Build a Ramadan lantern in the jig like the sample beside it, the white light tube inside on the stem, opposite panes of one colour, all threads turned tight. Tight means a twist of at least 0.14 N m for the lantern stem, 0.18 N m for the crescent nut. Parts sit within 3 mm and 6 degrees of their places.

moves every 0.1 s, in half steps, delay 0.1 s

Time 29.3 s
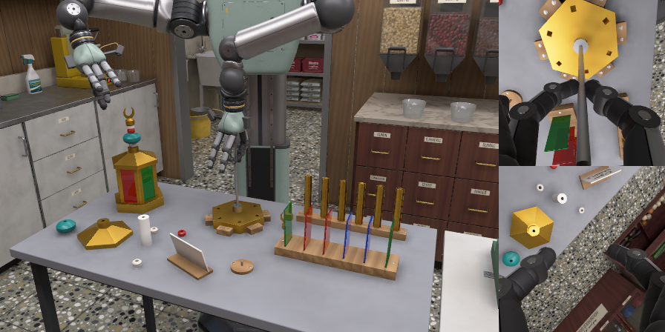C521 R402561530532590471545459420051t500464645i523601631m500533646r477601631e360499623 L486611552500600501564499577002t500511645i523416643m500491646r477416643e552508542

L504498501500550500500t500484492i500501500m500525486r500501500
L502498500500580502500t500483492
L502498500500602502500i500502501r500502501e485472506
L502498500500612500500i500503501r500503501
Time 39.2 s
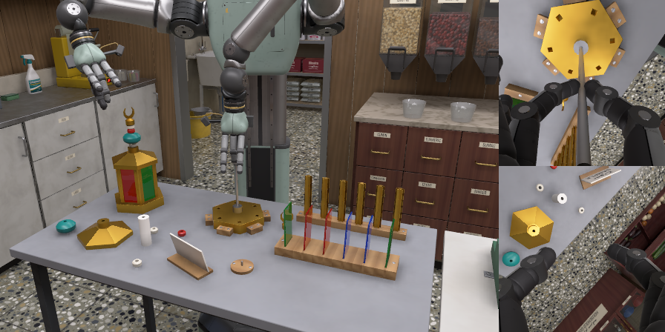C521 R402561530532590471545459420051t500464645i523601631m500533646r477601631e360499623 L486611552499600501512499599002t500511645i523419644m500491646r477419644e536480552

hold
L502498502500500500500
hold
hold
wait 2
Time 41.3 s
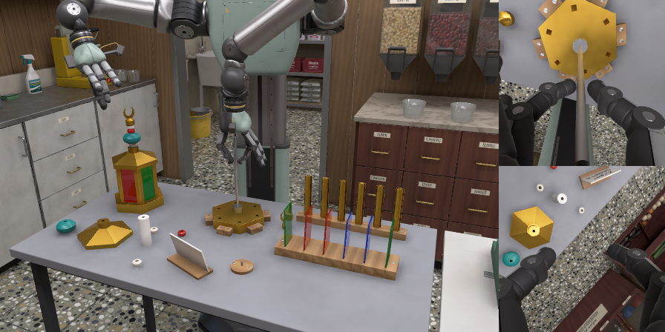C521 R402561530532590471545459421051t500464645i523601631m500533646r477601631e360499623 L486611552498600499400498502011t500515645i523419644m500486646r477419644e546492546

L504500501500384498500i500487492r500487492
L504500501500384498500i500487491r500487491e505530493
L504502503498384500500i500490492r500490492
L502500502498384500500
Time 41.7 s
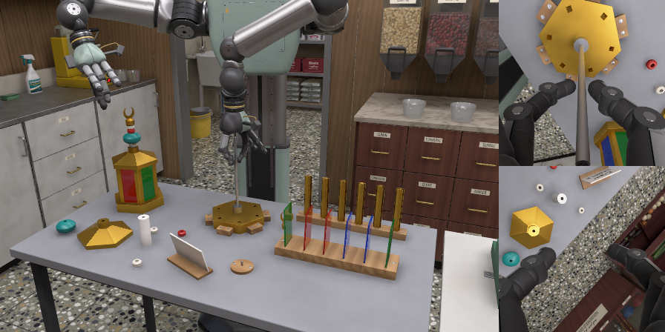C521 R403561530532590471545459420051t500464645i523601631m500533646r477601631e360499623 L486611552500600499434499425012t500516645i523402633m500486646r477402633e548499544

L502500502500386500500i500496496r500496496
L504502501500384500500i500497498r500497497e503530496
L504500501500384498500r500497498
L504500503500384498500i500497497e496506499
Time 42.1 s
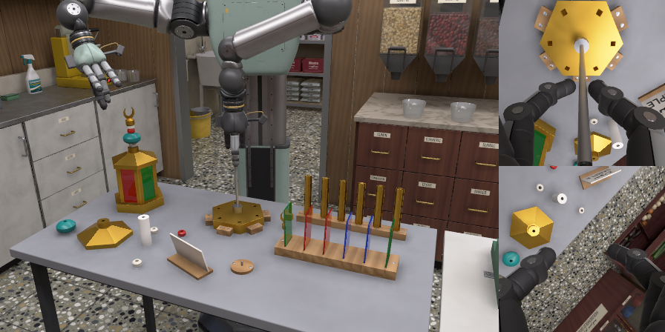C521 R403561530532590471545459420051t500464645i523601631m500533646r477601631e360499623 L486611552501600499515499401012t500516645i523400631m500486646r477401633e551506542

L502502502500384500500r500496496e498506500
L502500500500386500500r500498498e496498501
L504500501500384500500e500502500
L504500501500384498500e502510498
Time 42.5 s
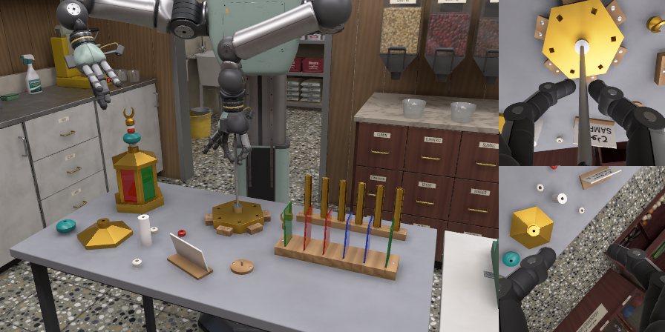C521 R402561530532590471545459420051t500464645i523601631m500533646r477601631e360499623 L486611552501600500585499447012t500516645i523398629m500486646r477398629e551507542

L502500502500386500500e500504500
L502500502500386500500e500506500
L504500501500392500500e504508499
L504500501500432500500
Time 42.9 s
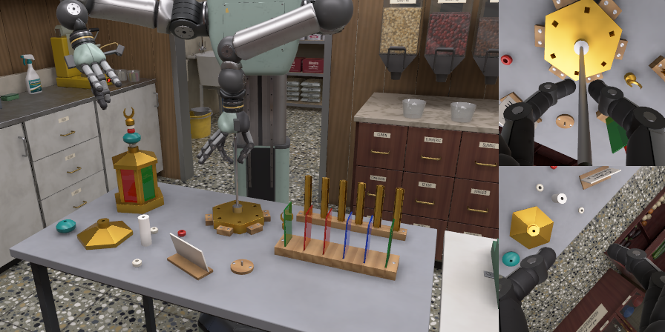C521 R402561530532590471545459421051t500464645i523601631m500533646r477601631e360499623 L486611552501600501595499530012t500516645i523398629m500486646r477398629e551508542

hold
hold
hold
Lt500496500m500502501
L502500502500504500500t500495500m500504501
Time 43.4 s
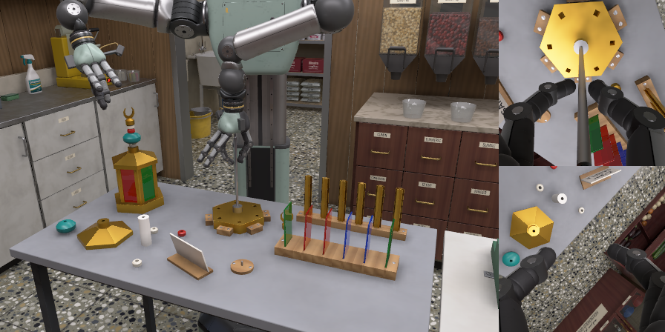C521 R402561530532590471545459420051t500464645i523601631m500533646r477601631e360499623 L486611552501600501588499548012t500516645i523398629m500486646r477398629e552509542

L502500502500508500500t500495500m500504500
L501500504500512500500t500497500m500506500
L501500504500528500500t500500499m500503500e494490501
L502500502500550500500t500493497i500502502m500510495r500502501
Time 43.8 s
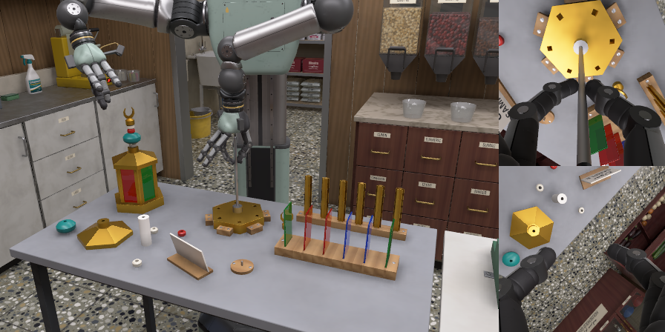C521 R403561530532590471545459421051t500464645i523601631m500533646r477601631e360499623 L486611552501600501591498541005t500512645i523398629m500490647r477398629e552508542

L502502502500578500500t500486493i500506505m500520489r500506505
L502500502500602502500t500481491i500506505m500526485r500506505e485474506
L504500503500612502500i500506505r500506505
L502500502500612500500i500506505r500506505e478470509
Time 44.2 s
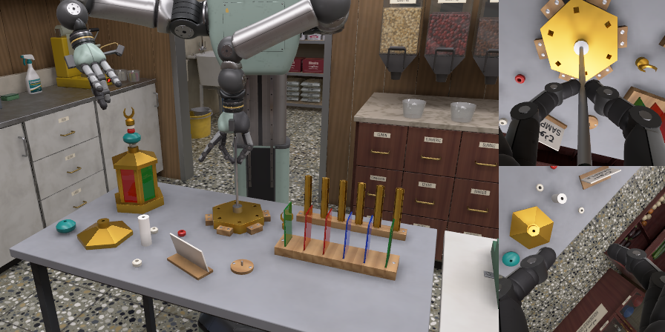C521 R403561530532590471545459421051t500464645i523601631m500533646r477601631e360499623 L486611552501600501598499480002t500511645i523403633m500492646r477403634e550504543

L500500502500612500500i500507505r500507505
L500500502500614500500i500507505r500507504e478468511
L500500502500612502500i500506504r500507504
L500500502500612502500i500506504r500507504
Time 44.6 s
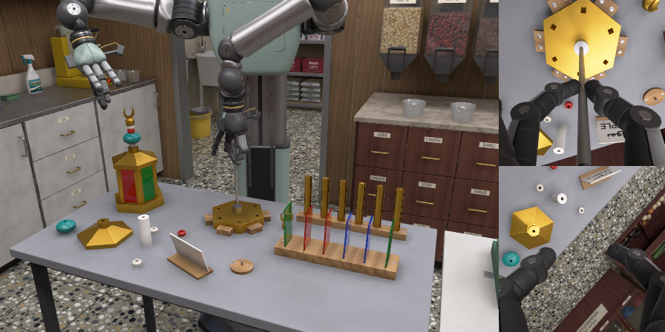C521 R403561530532590471545459420051t500464645i523601631m500533646r477601631e360499623 L487611552502600500549499413002t500511645i523410639m500492646r477411639e546497545

L499500504500612502500r500507504e480468513
L499500504500614502500r500507504
L497500504500612502500
L497500504500614500500e479472515
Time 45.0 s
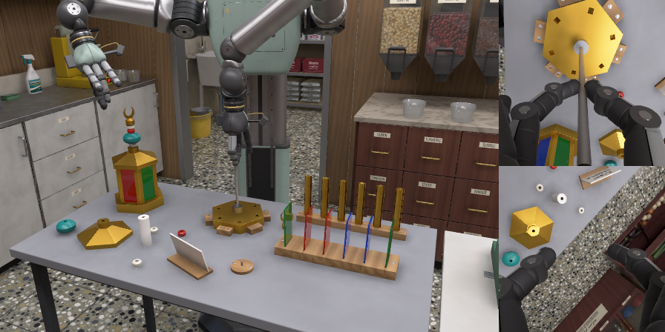C521 R403561530532590471545459420051t500464645i523601631m500533646r477601631e360499623 L487611552501600498459499409002t500511645i523415642m500492646r477420644e542488548

L497500506500612500500
L499500506500614502500e490486509
L499500506502614502500
L499500506502614500500e500500500
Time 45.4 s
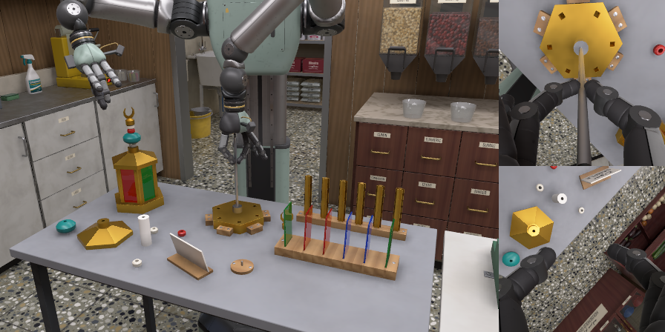C521 R402561530532590472545459420051t500464645i523601631m500533646r477601631e360499623 L486611551499600498404499471002t500511644i523415643m500491646r477421645e539484550

L501500506500612500500e500504498
L501500506500612502500e503506496
L501502506502614500500e498502500
L501500506502614500500e503508496
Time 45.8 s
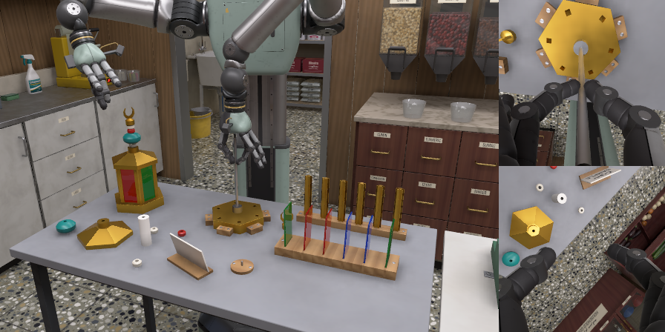C521 R402561530532590471545459420051t500464645i523601631m500533646r477601631e360499623 L486611551498600499415499552002t500511644i523415643m500491646r477421645e539483550

L503500507500612500500e500506498
L503502507500612500500e498506498
L503502507500612500500
L503500507500606500500
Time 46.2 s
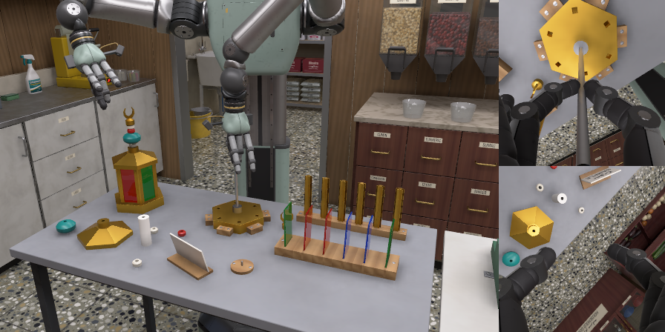C521 R402561530532590471545459420051t500464645i523601631m500533646r477601631e360499623 L486611552498600501472499596002t500510644i523415643m500491646r477421645e540484550

L503500505500566500500
L503502505500524498500
hold
hold
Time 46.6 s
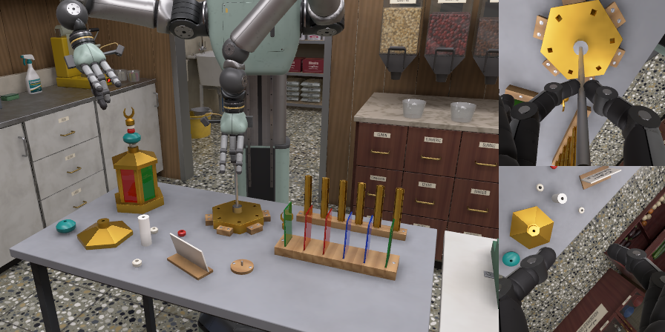C521 R402561530532590471545459421051t500464645i523601631m500533646r477601631e360499623 L486611552499600501512499599002t500510644i523415643m500491646r477421645e537481552

L504498503500500500500
hold
hold
hold
L504500503500482500500t500486493m500522488r500501500
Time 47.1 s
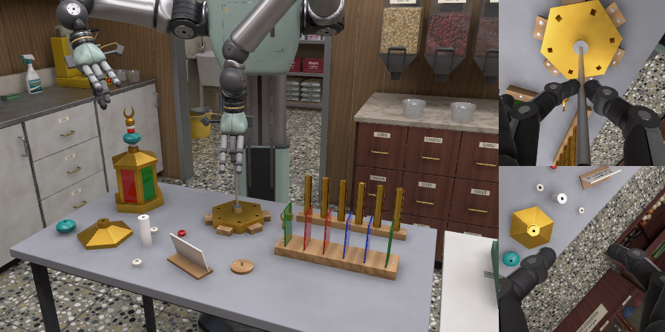C521 R402561530532590471545459420051t500464645i523601631m500533646r477601631e360499623 L486611552499600501512499599002t500510644i523415643m500491646r477421645e537481552

L503502505500462500500t500494497m500510496
L505500505500430500500t500501500m500500501r500499500
L505500505500400500500m500500499r500499500
L503502505500386500500t500501500m500500499
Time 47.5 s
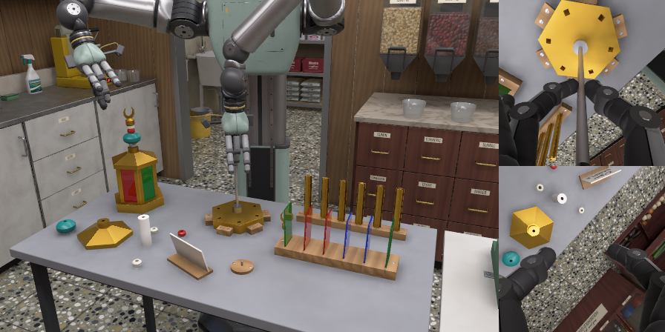C521 R402561530532590471545459421051t500464645i523601631m500533646r477601631e360499623 L486611552498600501473499596005t500512645i523415643m500489647r477421645e539483550

L503502505500382500500t500501500m500500499
L504502503500382500500t500502500m500499500e514532486
L504502503500382500500t500503500
L502500502500382500500
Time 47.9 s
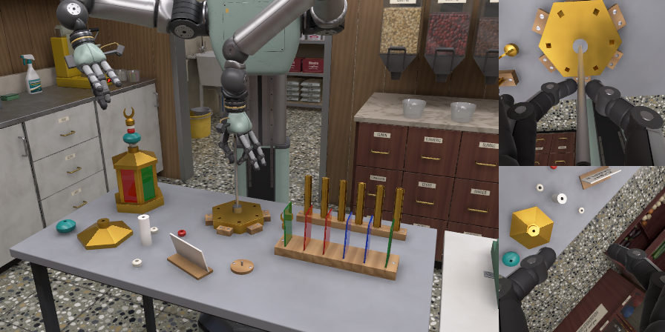C521 R403561530532590471545459421051t500464645i523601631m500533646r477601631e360499623 L486611552498600500409499542008t500513645i523415643m500488647r477420645e544490547

L502500502500380500500i500496497m500499500r500495497
L502502502498382500500i500491494r500487493
L502502502498382500500i500490493m500499500r500483489e503532492
L502502502500382500500t500501500i500489492r500485489
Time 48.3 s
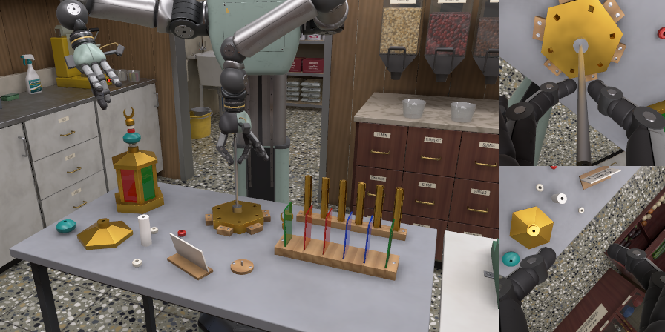C521 R403561530532590471545459420051t500464645i523601631m500533646r477601631e360499623 L486611552499600499410499457011t500515645i523410639m500487647r477411640e548497544

L502500502500382500500i500490492m500499500r500491493
L504500503500382500500
L504502503500382498500i500496496r500494495e501532496
L502502500500380498500i500498498
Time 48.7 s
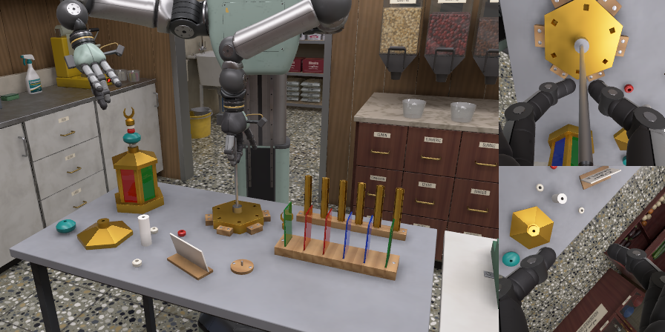C521 R403561530532590471545459420051t500464645i523601631m500533646r477601631e360499623 L486611552501600499486499401012t500516645i523399630m500486647r477401632e550505542

L502500500498382500500r500497497e496512499
L502500502498382500500e494502501
L502502502500382500500r500498498e498504500
L502500500500382500500r500496497e496502501
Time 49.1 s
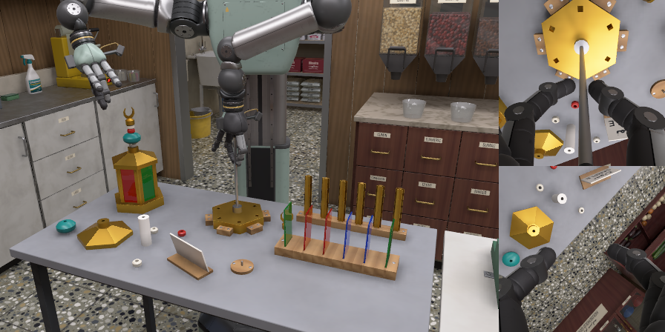C521 R403561530532590472545459420051t500464645i523601631m500533646r477601631e360499623 L486611552502600499559499420012t500516645i523398629m500486647r477400632e550507542

L502500500500384500500
L502500500500384500500r500498498e500502500
L504502501502382500500e498502502
L504502501500382500500e500504500
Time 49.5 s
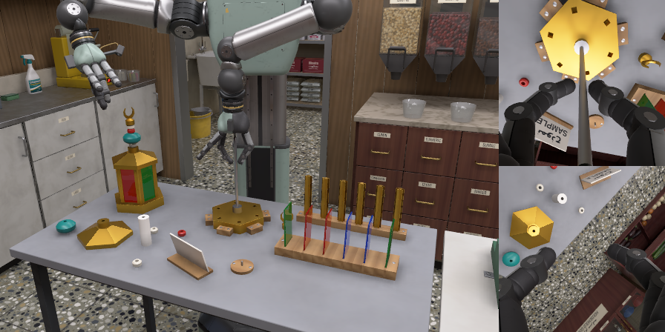C521 R403561530532590471545459420051t500464645i523601631m500533646r477601631e360499623 L486611552501600501600499494012t500516645i523398629m500486647r477397629e551508542

L504500501500392500500e504504499
L504500501500432500500
L504502501502474500500
hold
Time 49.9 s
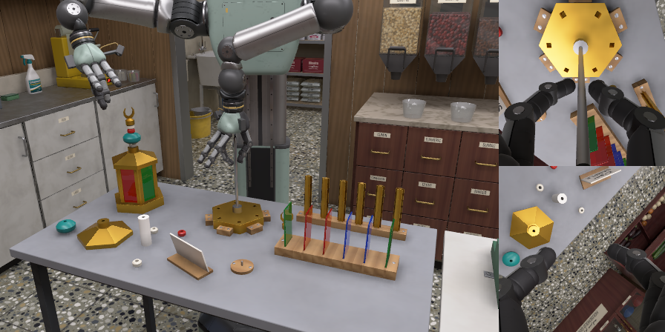C521 R402561530532590471545459420051t500464645i523601631m500533646r477601631e360499623 L486611552501600501584499554012t500516645i523398629m500486647r477398629e551508542

hold
L504500501500504500500t500499500m500503500
Lt500495500m500506500
L504502501500508502500
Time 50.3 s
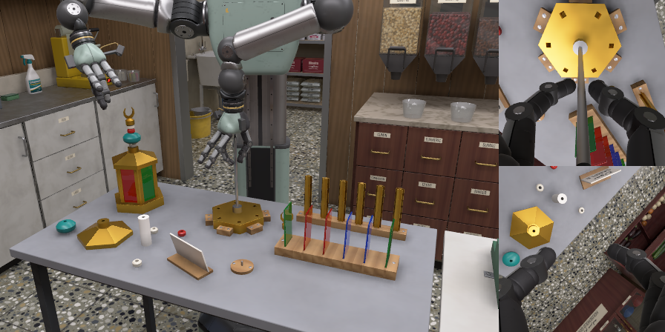C521 R402561530532590471545459421051t500464645i523601631m500533646r477601631e360499623 L486611552501600502584498554011t500516645i523398629m500487647r477398629e552508542

L504502501500514502500t500495500m500506499
L504500501500530500500t500499500m500502499
L504500503500550500500t500494497i500502502m500512494r500502502e487482504
L502502502500580500500t500488494i500506505m500522489r500506505
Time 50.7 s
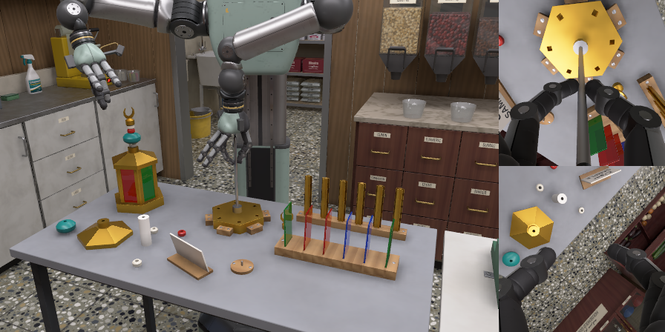C521 R403561530532590471545459420051t500464645i523601631m500533646r477601631e360499623 L486611552501600502592498539005t500512645i523398629m500490647r477398629e551507542

L502502500500604500500t500483491m500528484
L504500501500614500500i500506505m500526485r500506505e481472507
L504500501500616500500i500506505m500526486r500506505
L502500500500616500500i500507505r500506505e480468509
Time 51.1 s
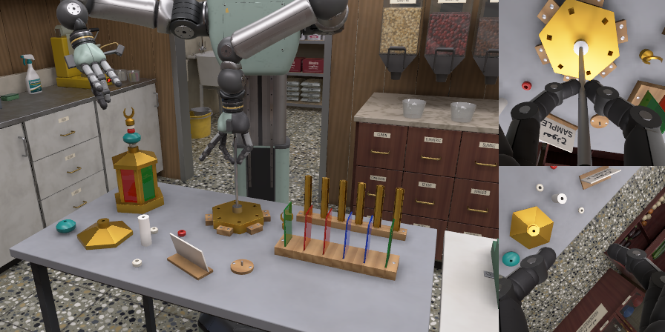C521 R403561530532590471545459421051t500464645i523601631m500533646r477601631e360499623 L486612552502600501594498466002t500511644i523404635m500492646r477404635e548502543

L502500500500616502500i500507505r500507505
L500500502500614502500e482466511
L500500502500614500500i500505503
L500500502500616500500
